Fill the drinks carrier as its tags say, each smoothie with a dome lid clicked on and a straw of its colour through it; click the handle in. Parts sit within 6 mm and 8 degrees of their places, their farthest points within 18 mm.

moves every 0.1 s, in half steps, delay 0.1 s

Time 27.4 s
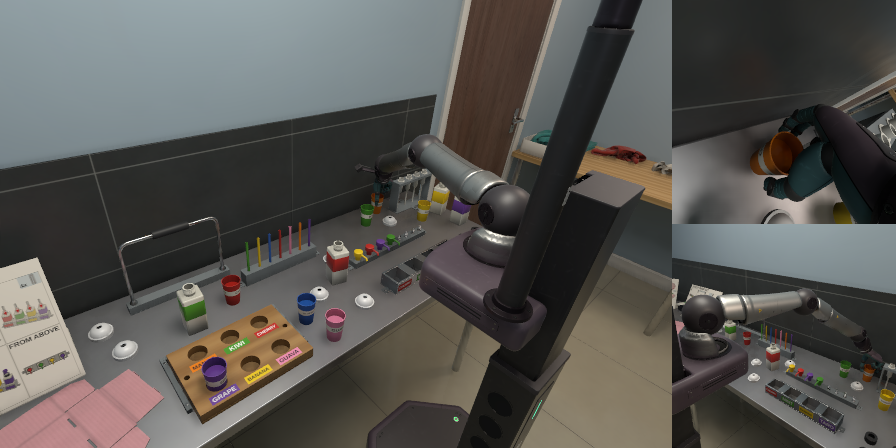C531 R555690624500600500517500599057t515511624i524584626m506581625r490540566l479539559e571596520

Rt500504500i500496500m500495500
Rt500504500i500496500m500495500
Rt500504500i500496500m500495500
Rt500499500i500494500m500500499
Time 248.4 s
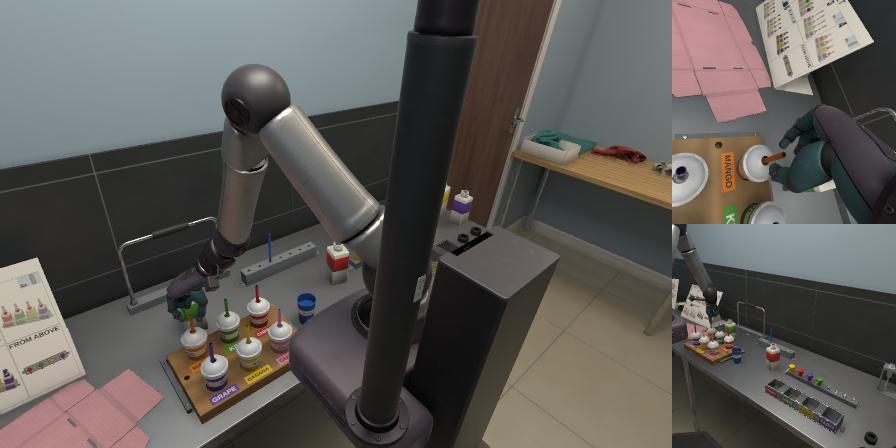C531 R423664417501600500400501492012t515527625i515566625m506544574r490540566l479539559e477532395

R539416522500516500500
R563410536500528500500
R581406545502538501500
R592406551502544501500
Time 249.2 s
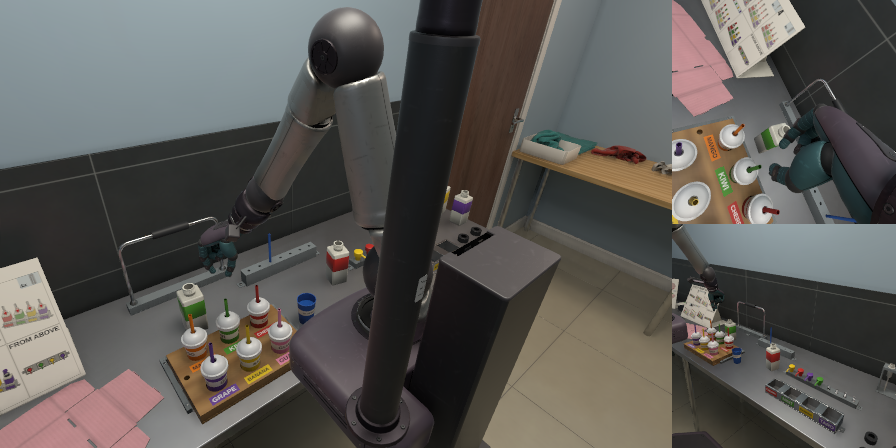C531 R444636429500600500403500526012t515527625i515566625m506544574r490540566l479539559e511514387

R546462525500514500500
R529478515
hold
hold
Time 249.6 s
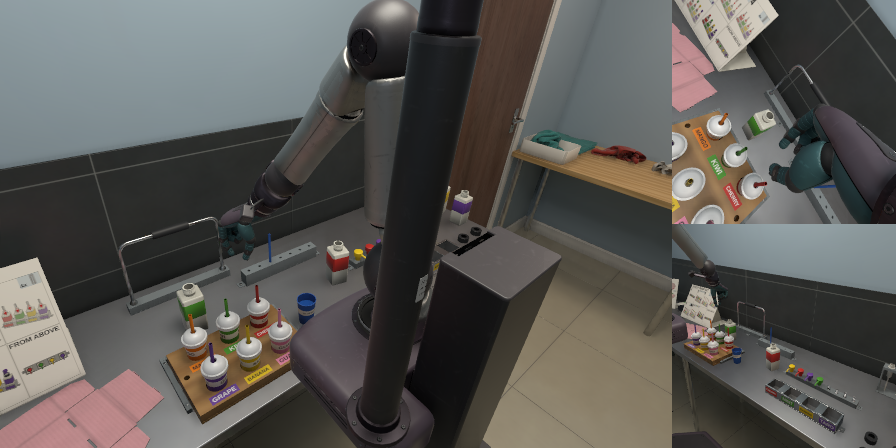C531 R451630433499600500406500534012t515527625i515566625m506544574r490540566l479539559e518512385

hold
hold
Rt500499500i500502501m500500501
Rt500491502i500512503m499501512
Rt499477502i502524502m498510532
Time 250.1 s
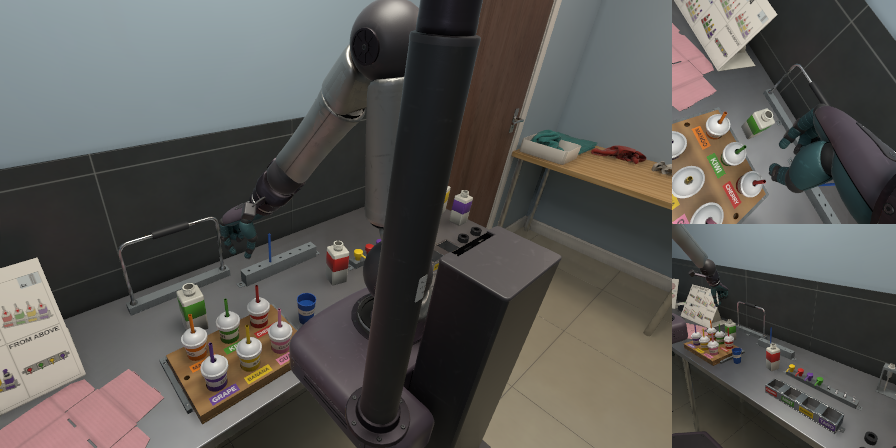C531 R451630433500600500406500534014t515527625i515568626m506543575r490540566l479539559e518512385

Rt500467499i506532498m498537546
Rt500470496i506527496m500559536
Ri506516497m502544518
Rt500492498m502529502
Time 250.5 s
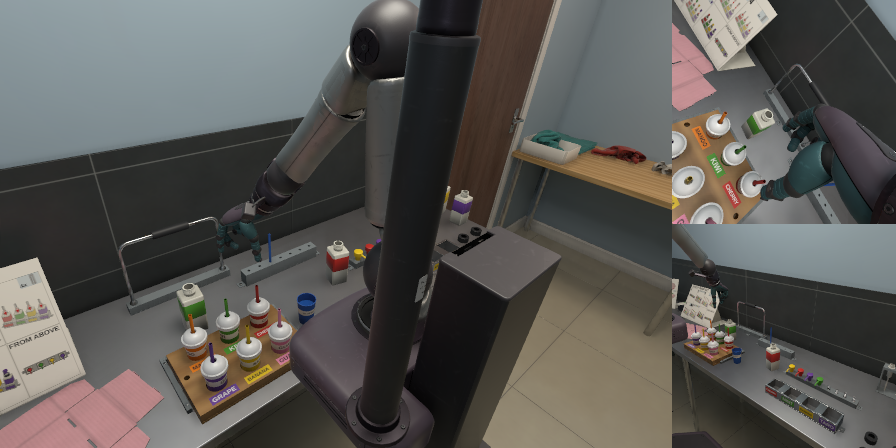C531 R451630433500600500406500534088t515493624i521603625m505589625r490540566l479539559e518512385

Ri502501500
hold
hold
hold
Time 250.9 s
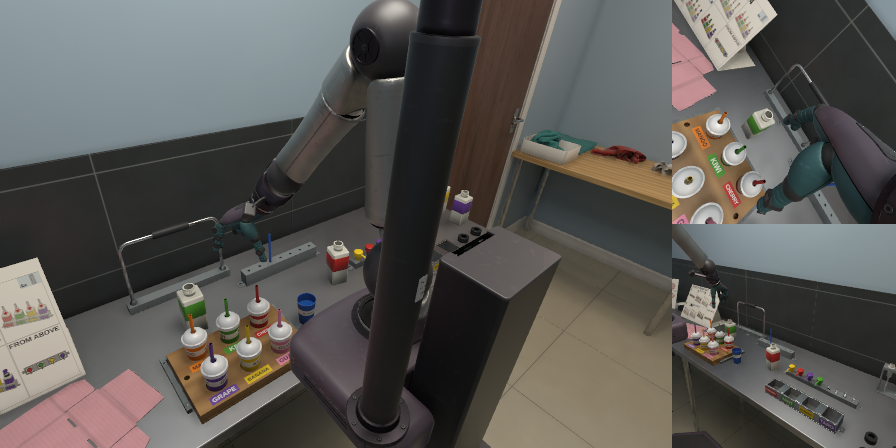C531 R451630433500600500406500534096t515488623i523606624m506606625r490540566l479539559e518512385

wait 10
R487498510500502500500t500508501i500496501m500494500
R470498525500504500500t500517501i500488501m500487500
R443500547500510500500i500487500m500487500
R422500566500516500500t500513500i500489499m500487500
R405500578500524500500t500514500i500489500m500488500
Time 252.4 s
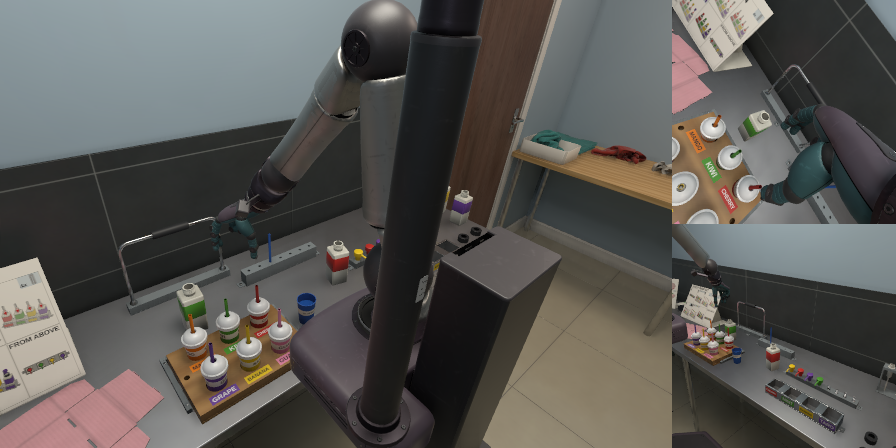C531 R446630438500600500407500537074t515504624i523592625m506593625r490540566l479539559e510514387

R397500582502528501500t500513500i500487500m500488500
R394500582502532501500t500507500i500487500m500488500
R394498585502532501500t500503500i500495500m500495500
R394498585502532501500t500502500i500496500m500495500
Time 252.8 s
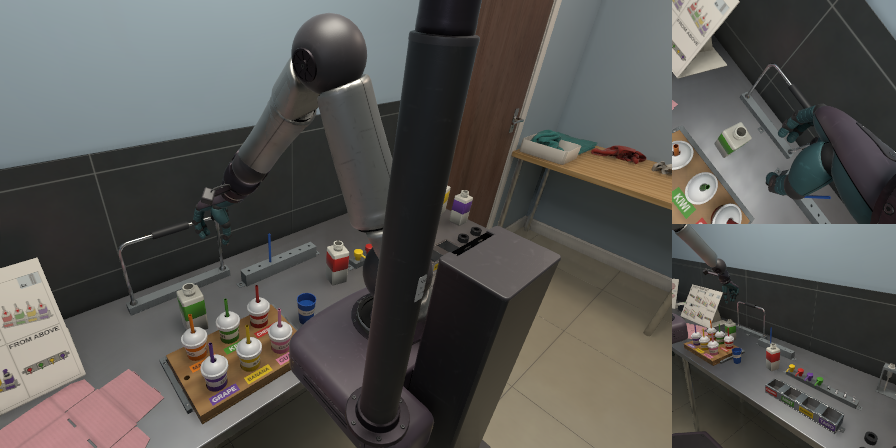C531 R429631451500600500414500551046t515516624i523577625m506578625r490540566l479539559e492521388

R394498585502532501500i500499500m500499500
R394500585502532501500i500498500m500498500
R394502585502532501500t500503500i500498500m500498500
R399506582502530501500t500499500i501500500m501500500
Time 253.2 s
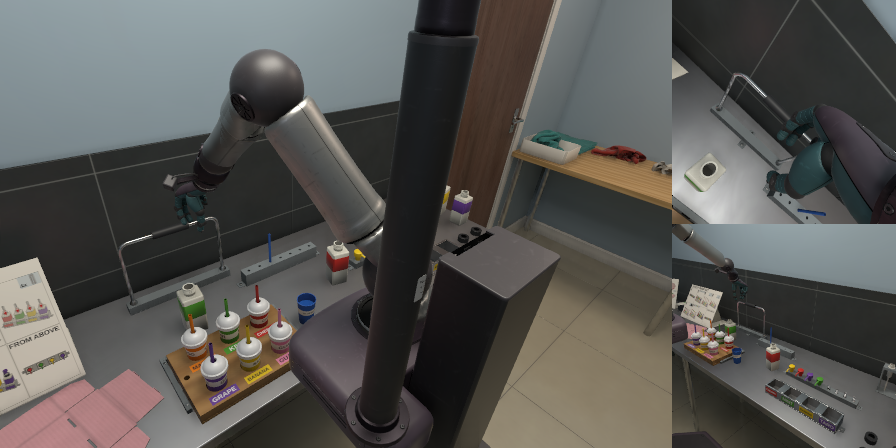C531 R411631466500600500425500566042t515518624i523575625m506576625r490540566l479539559e471535386

R406512576502528501500t500504500i500498500m500498500e408610515
R419520566502520501500t500499500i500501500m500500501
R433526557
R455530539500506500500i500501500m500501500
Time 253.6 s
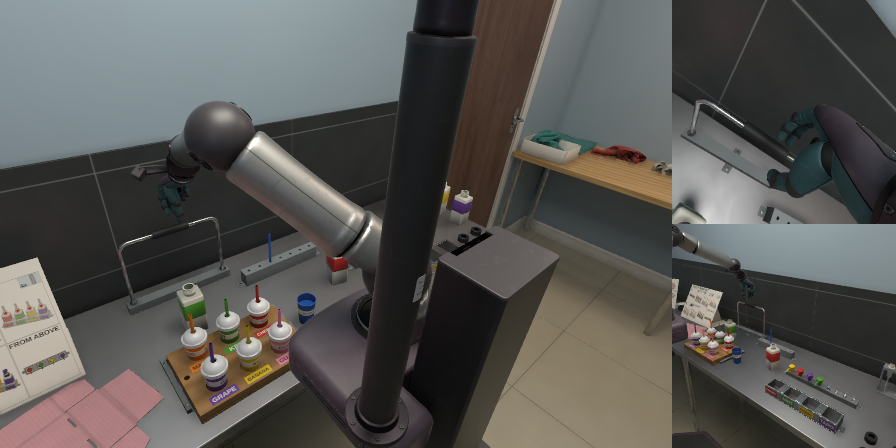C531 R396633478501600500435500576040t515520624i524575625m506575626r490540566l479539559e458552389

R472530524
R489522511
hold
hold
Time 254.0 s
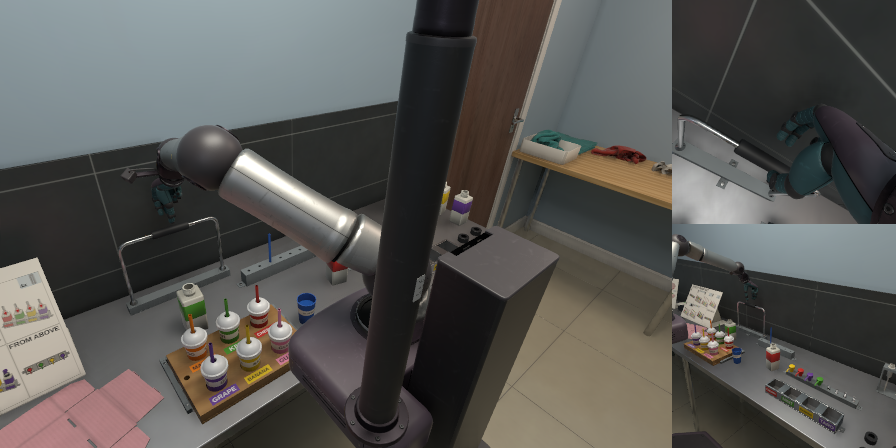C531 R390638482501600500436501577042t515518624i524575625m506575625r490540566l479539559e455558392

hold
hold
R503512500
R504528498
R504542498
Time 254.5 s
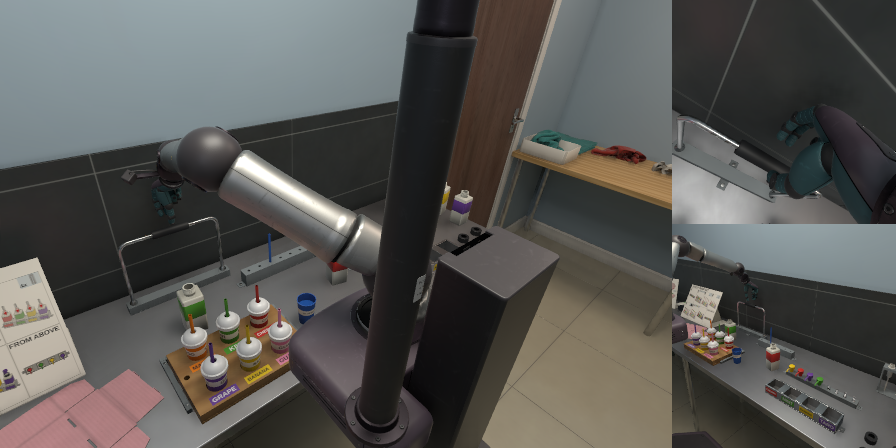C531 R390639482501600500436501577042t515518624i524575625m506575625r490540566l479539559e455558393

R504546498
R503540500
R503532500
R503518500
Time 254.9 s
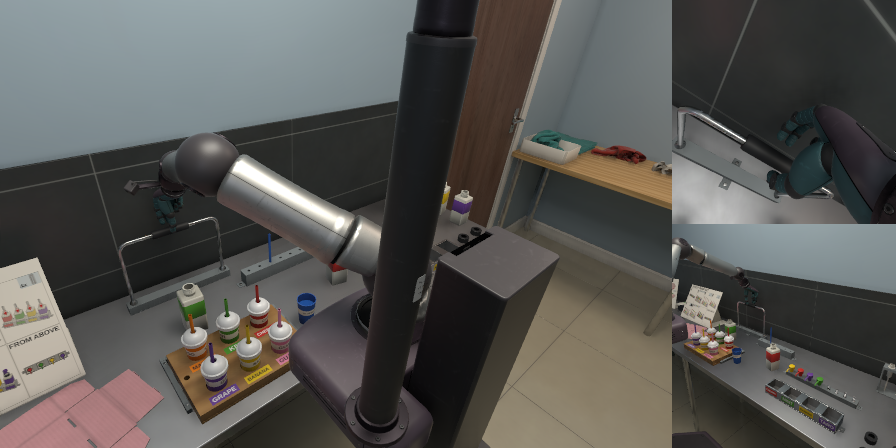C531 R391646482501600500436501577042t515518624i524575625m506575625r490540566l479539559e453561393

R503506500500500503500
hold
hold
R503498500500500500500
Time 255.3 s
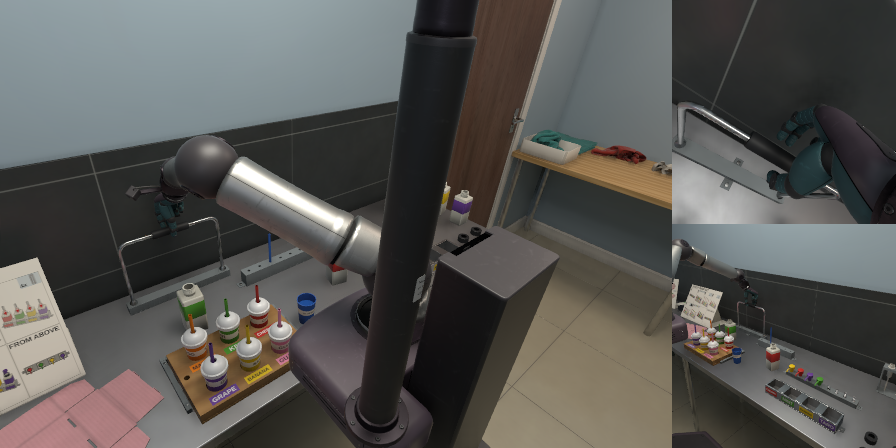C531 R391648482500600500436500577042t515518624i524575625m506575625r490540566l479539559e453561394

hold
hold
Rt500505500i500496500m500495500
hold
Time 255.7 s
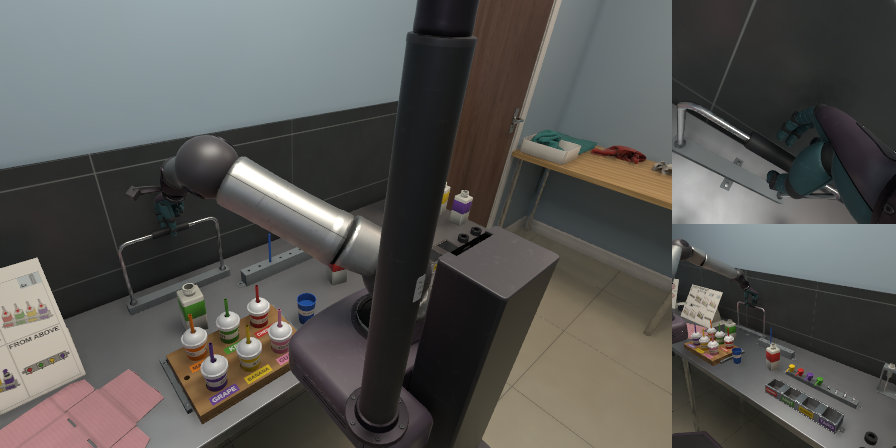C531 R391648482500600500436500577040t515519624i524574625m506574625r490540566l479539559e453562394

Rt500505500i500496500m500495500
Rt500504500i500496500m500495500
Rt500504500i500496500m500495500
Rt500504500i500496500m500495500
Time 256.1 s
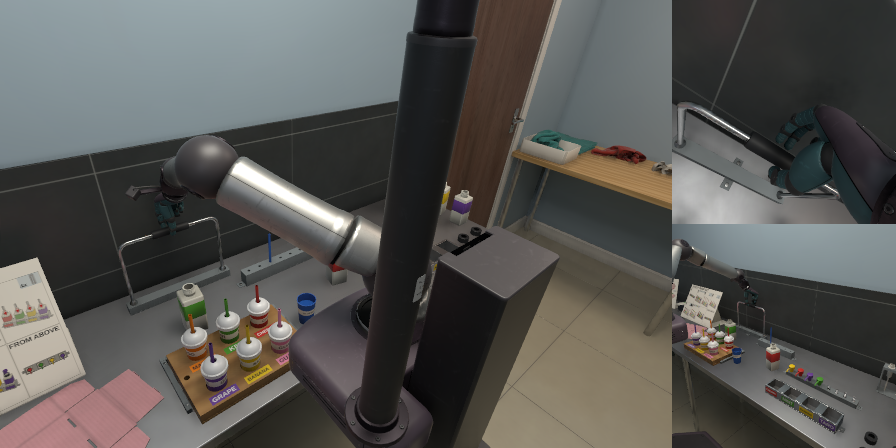C531 R391648482500600500436500577028t515525624i524569625m506567625r490540566l479539559e453562394

Rt500504500i500496500m500495500
Rt500504500i500496500m500495500
Rt500499500i500496500m500499500
Ri500496500
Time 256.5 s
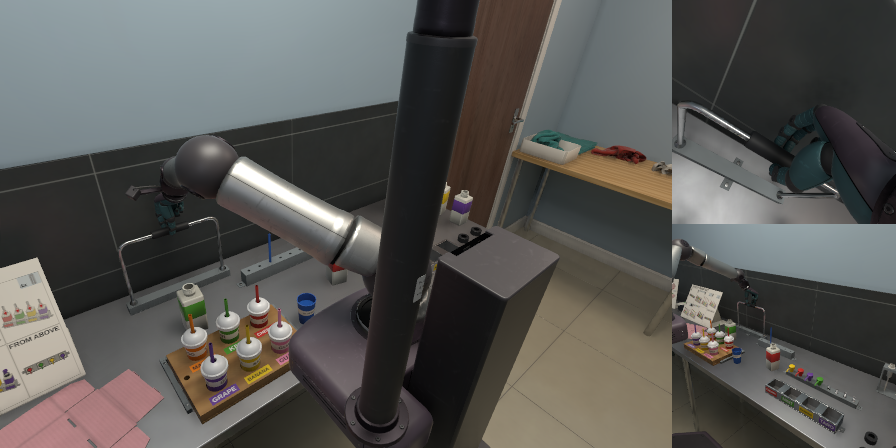C531 R391648482500600500436500577022t515527625i524564625m506564626r490540566l479539559e453562394

Ri500495500
Rt500503500i500500499m500498500
Rt501512498i499497499m500495498r500500499l500500499
Rt502521494i499494497m500491496r500500497l500500497
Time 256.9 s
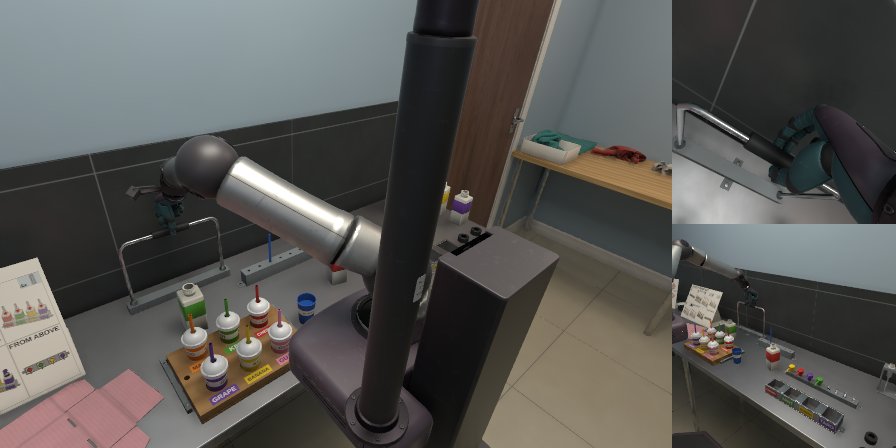C531 R391648482500600500436500577021t515527625i524563625m506563626r490540566l479539559e453562394

Rt502524492i498489497m499489495
Rr500500497l501500497
R503488500i498488497m499488495r500500497l501501498
R503468500l501501498e506486499
